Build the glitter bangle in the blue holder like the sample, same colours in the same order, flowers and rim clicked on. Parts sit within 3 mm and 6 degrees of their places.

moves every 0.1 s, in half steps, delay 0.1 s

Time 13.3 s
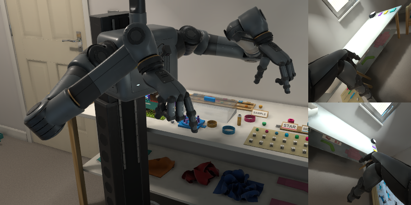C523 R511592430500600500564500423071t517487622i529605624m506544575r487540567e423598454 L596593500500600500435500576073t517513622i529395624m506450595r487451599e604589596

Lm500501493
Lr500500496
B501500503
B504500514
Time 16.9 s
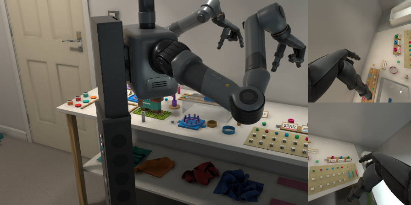C523 R624592550500600500594501535071t517487622i529605624m506544575r487540567e575598477 L586593653500600500407500463071t517513622i529395624m506456575r487460567e494589692

R498498501 B498500586
B498500583
B498500583
B498500581
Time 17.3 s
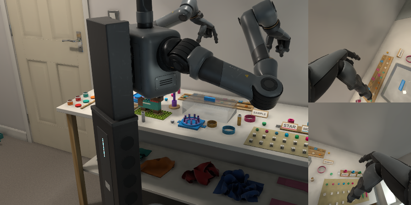C523 R622592586500600500582501558071t517487622i529605624m506544575r487540567e593598504 L559593676500600500419500441071t517513622i529395624m506456575r487460567e460589691

B498500579
B498500574
B498500571
R501500497 B498500568
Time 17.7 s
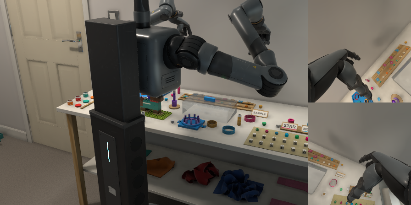C523 R613592615500600499568501574071t517487622i529605624m506544575r487540567e601598524 L533593690500600500434500425071t517513622i529395624m506456575r487460567e437589684

B498500566
B499500561
B499500555
B499500551
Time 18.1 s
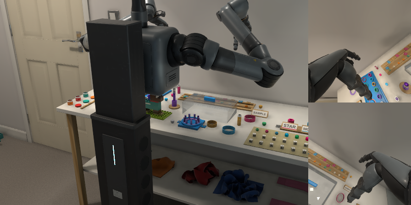C523 R600592639500600500552500586071t517487622i529605624m506544575r487540567e606598548 L506593697500600500450500414071t517513622i529395624m506456575r487460567e413589673

R501500497 B499500546
B499500541
L502500499 B499500536
B499500530
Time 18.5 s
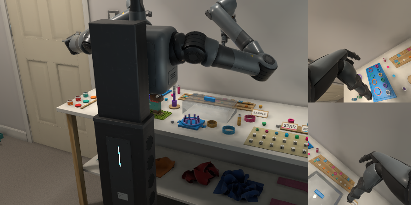C523 R587592655500600499539500592071t517487622i529605624m506544575r487540567e607598566 L486593699500600500463500407071t517513622i529395624m506456575r487460567e397589662

R502500499 B499500524
B499500519
L502498499 B500500513
R501500497 L502498499 B500500507
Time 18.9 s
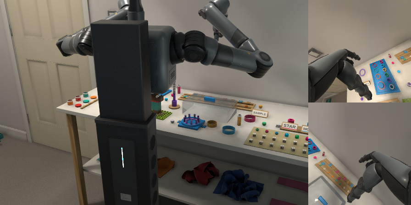C523 R580592663500600499532500595071t517487622i529605624m506544575r487540567e606598576 L475593699500600500470500405071t517513622i529395624m506456575r487460567e390589655

hold
hold
hold
R487506511500494500500t500505501i499490501
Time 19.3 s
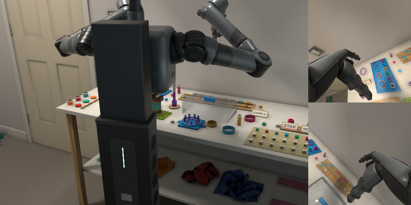C523 R578592664500600500530500595071t517487622i529605624m506544575r487540567e605598577 L474593699500600500471500404071t517513622i529395624m506456575r487460567e389589654

R474516523500488500500t500510502i499485501
R463540535500480500500t500511501i499485497
R457564542500474500500t500512499i499487489
R455576542500474500500t500511494i499487485
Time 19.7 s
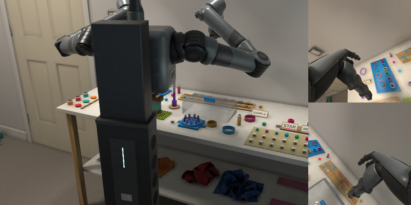C523 R574596669500600499522501598054t517496624i528590624m506544575r487540567e604599580 L474593698500600500471500404071t517513622i529395624m506456575r487460567e389589654

R454580540503474501500t500513487i499489489
R456582540503472501500t500512486i499489495
R458582539500472500500t500510490i499490499
R458582539500474500500t500510495i499494499
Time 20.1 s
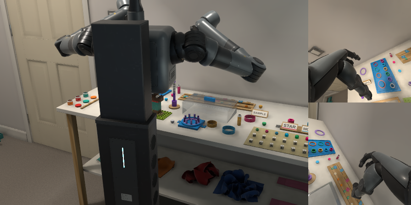C523 R563616679500600499499501600027t517514610i526572610m506544575r487540567e600607583 L474593698500600500471500404071t517513622i529395624m506456575r487460567e389589654

R458584539503474501500t500510498i499494499 L498500501
R460584538503472501500t500506500i500499500
R459584536503472501500t500500499i500497499m500500499r500500499
R461584536502472499500t500497500i500498500m500500499
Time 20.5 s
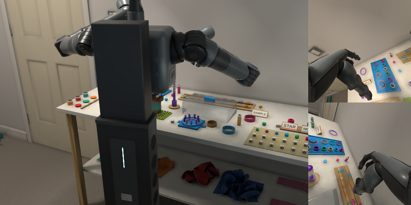C523 R555632686500600499481501598015t517524608i526566609m506544575r487540567e596612586 L473593699500600500471500404071t517513622i529395624m506456575r487460567e389589654

R461586536500472500500t500502500m500499500
R463586535500474500500m500500501
R464588533503474501500t500504500r500500501
R468588530503474501500t500500499i500499500
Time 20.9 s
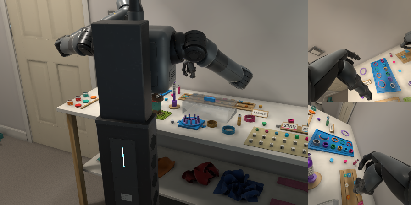C523 R545654695500600499459501591012t517525608i526564609m506544575r487540566e589618593 L473593699500600500471500404071t517513622i529395624m506456575r487460567e389589654

R473586528503474501500t500502499i500497499m500500498r500500499
R481574519502480499500t500499500i500501500m500500499r500501500
R490556509500490500500t500502500i500499500r500500499
R497528503500496500500t500502501i500502501m500500501r500500501
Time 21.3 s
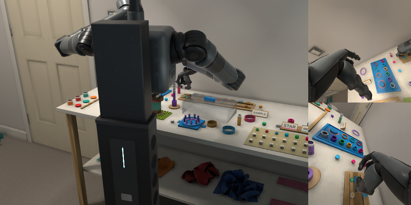C523 R540670699500600500445500583010t517526607i525563608m506544574r487540566e584620597 L473593699500600500471500404071t517513622i529395624m506456575r487460567e389589654

R502508499 L501500497
hold
R500500500
hold
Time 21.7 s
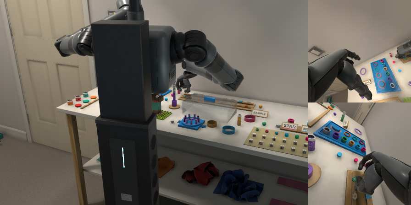C523 R540673699500600500443500582010t517528608i526564609m506544575r487540567e583621597 L474593698500600500471500404071t517513622i529395624m506456575r487460567e389589654

hold
hold
R506516498
R511534496500502500500
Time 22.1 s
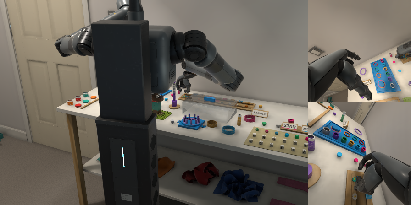C523 R540674700500600500443500582009t517528608i526565609m506544575r487540567e583621597 L474593698500600500471500404071t517513622i529395624m506456575r487460567e389589654

R509538495
R505530496
hold
R500504500
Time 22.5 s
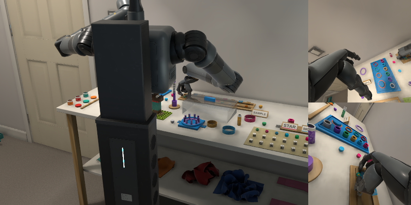C523 R542681699500600500444500583009t517528608i526565609m506544575r487540567e582623596 L474593698500600500471500404071t517513622i529395624m506456575r487460567e389589654

R500500500
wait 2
Rt500505500i500495500
R500498500
Ri500495500
R501500502i500495500
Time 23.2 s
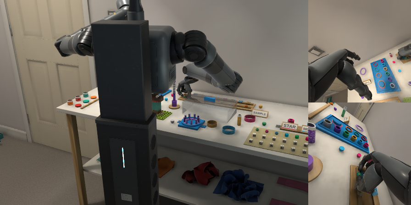C523 R542681699500600500444500583004t517532608i525561609m506544575r487540567e582623596 L474593698500600500471500404071t517513622i529395624m506456575r487460567e389589654

Rt500501500i500495500
Rt500497499i500499499
Rt500501498i500498498m500500499r500500499
R501498497t501503498i500498498m500500497r500500497
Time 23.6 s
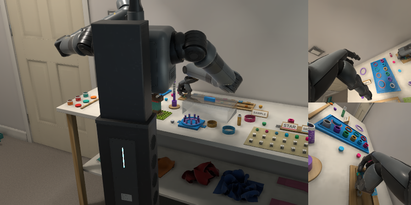C523 R542681699500600500444500583002t517532608i525557609m506544575r487540567e582623596 L474593698500600500471500404071t517513622i529395624m506456575r487460567e389589654

R504482499t501504499i500496499
R515468499t501505499i500495498m500500497r500500497
R543470503i499494497m500500497r500500497
R571480504t501507498i500493497m500500497r500500497
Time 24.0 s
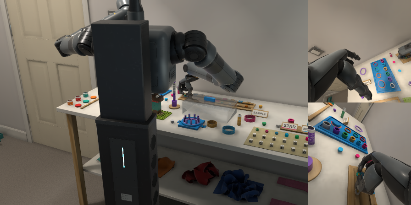C523 R543677699500600500444500583002t517532607i525557609m506544572r487540564e583622596 L474593698500600500471500404071t517513622i529395624m506456575r487460567e389589654

R588488505m500500497r500500497
R588490505501498502500t501507497m500500497r500500497
R573492505
R554492505m500500497r500501497
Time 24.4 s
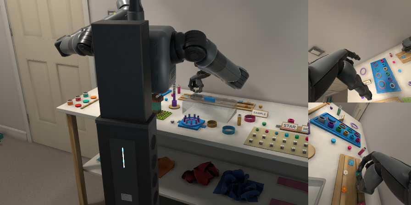C523 R561674700500600500443500582002t517532608i525556609m506544568r487540560e589617594 L474593698500600500471500404071t517513622i529395624m506456575r487460567e389589654

R528496501
R509498501
R500500500m500501498r500501499
hold
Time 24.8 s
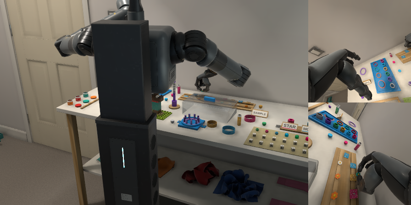C523 R568673701500600500443500582002t517532608i525556610m506544565r487541557e590615594 L474593698500600500471500404071t517513622i529395624m506456575r487460567e389589654

hold
hold
R501518497500504500500t501511495i499490494
R501532496500506500500t502513493i499488492
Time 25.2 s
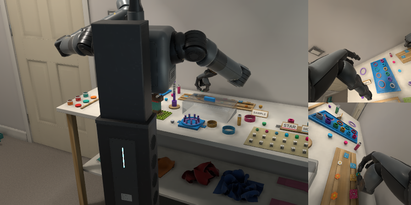C523 R568673701500600500444500583002t517532608i525556610m506545564r487542557e590615595 L474593698500600500471500404071t517513622i529395624m506456575r487460567e389589654

R499532496r500501500
R500520500500502500500t502514493i499487492
R500518500
R499518498
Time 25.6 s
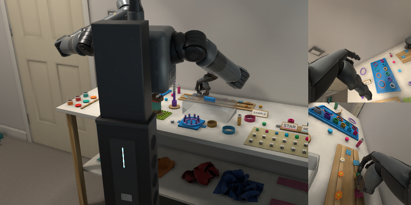C523 R568680700500600500446500584002t517532608i525556609m506545564r486543557e589617594 L474593698500600500471500404071t517513622i529395624m506456575r487460567e389589654

R499522498
R499530498
hold
R501524497 L502502506
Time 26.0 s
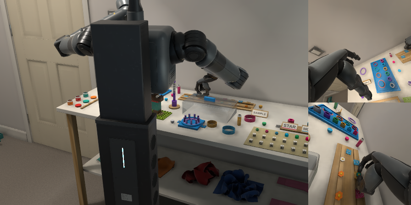C523 R568680700500600501446499584003t517531607i525556608m506545564r486543557e588618594 L473593698500600501471501404071t517513622i529395624m506456575r487460567e389589654

R501512497
R501500497
R501498497
hold
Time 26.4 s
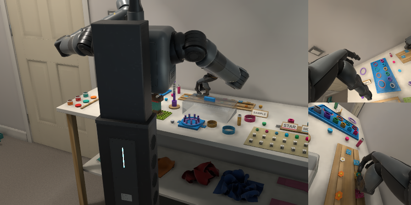C523 R568680700500600500446500584002t517532608i525556609m506545564r486543557e588618594 L473593699500600500471500404071t517513622i529395624m506456575r487460567e389589654

hold
R501500497
hold
hold
Rt502511495i499490494 L502500499
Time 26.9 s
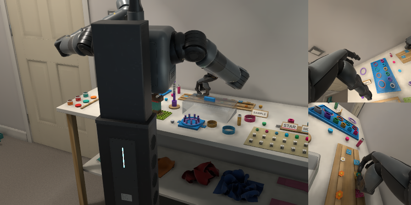C523 R568680700500600500446500584002t517532608i525556609m506545564r486543557e588617594 L473593698500600500471500404071t517513622i529395624m506456575r487460567e389589654

Rt501504498i500496498
Rt500499500i500501500
Rt500498500
Rt500497500i500503500
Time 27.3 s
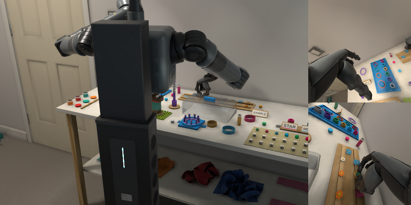C523 R568680700500600500446500584003t517531608i525557609m506545564r486543557e588617594 L474593698500600500471500404071t517513622i529395624m506456575r487460567e389589654

Rt500496500i500506500m500500502r500499501
Rt501494500i501509500m500499505r500499505
R498500501t501497500m500498507 L498500501
Rm500499507r500499505
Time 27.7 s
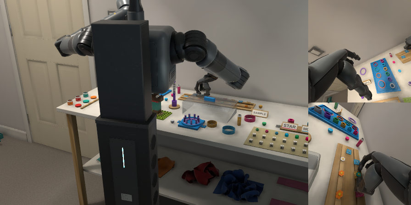C523 R568680700500600500446500584011t517526608i525564609m506544567r487542560e588617594 L474593698500600500471500404071t517513622i529395624m506456575r487460567e389589654

Rt500501500m500500506r500499505
Rr500499504
Rr500499503
Rm500500501
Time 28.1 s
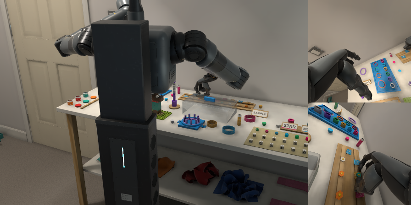C523 R568680700500600500446500584012t517527608i526566609m506544574r487541566e588618594 L474593699500600500471500404071t517513622i529395624m506456575r487460567e389589654

R501498502500490500500
R501498502500480500500
R501498504500474500500
R501498504502472499500
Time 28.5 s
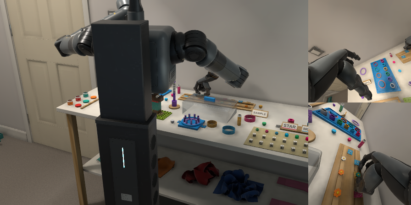C523 R568680700500600500438500578012t517527608i526566609m506544575r487540566e588617596 L474593699500600500471500404071t517513622i529395624m506456575r487460567e389589654

R501498502502472499500
R500500500500476500500
R499504503500486500500
R501510502
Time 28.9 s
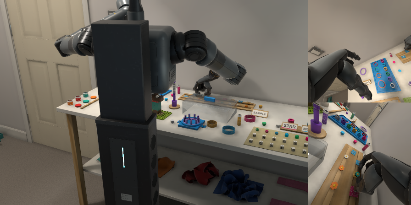C523 R568680701500600501424499565012t517527608i526566609m506544575r487540566e587614600 L474593699500600500471500404071t517513622i529395624m506456575r487460567e389589654

hold
hold
R499500498
hold
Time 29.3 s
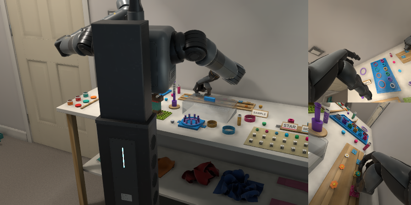C523 R568681701500600500424500565012t517527608i526566609m506544575r487540566e586615601 L474593699500600500471500404071t517513622i529395624m506456575r487460567e389589654

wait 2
R502500499t500505500i500494500
hold
Ri500494500
Rt500499500
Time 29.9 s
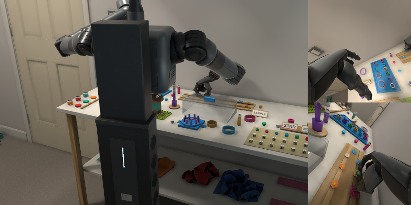C523 R568681701500600500424500565006t517530608i525562610m506544575r487540566e586615601 L474593699500600500471500404071t517513622i529395624m506456575r487460567e389589654

Rt500499499i500497498
Rt501502498i500496497m500500497r500500497
hold
R499498498t501505499i500496499m500500497r500500497
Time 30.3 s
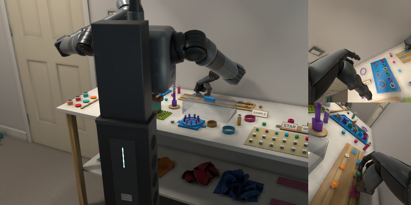C523 R569681701500600500424500565007t517529607i525560609m506544573r487540565e586615601 L474593699500600500471500404071t517513622i529395624m506456575r487460567e389589654

R499488498m500500497r500500497
R500476500m500500497r500500497
R500482500t500504498m500500497r500500497
R500494500
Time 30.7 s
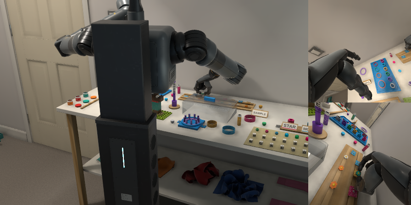C523 R569678701500600501424500565006t517529608i525560610m506544569r487540561e587614600 L474593699500600500471500404071t517513622i529395624m506456575r487460567e389589654

Rm500500497r500501498
hold
hold
R502478493496504508500e513490494 L522488497505506496500t500495502i499510502
R504458488494510515500e520486485 L547480495508512493500t500489502i499516502
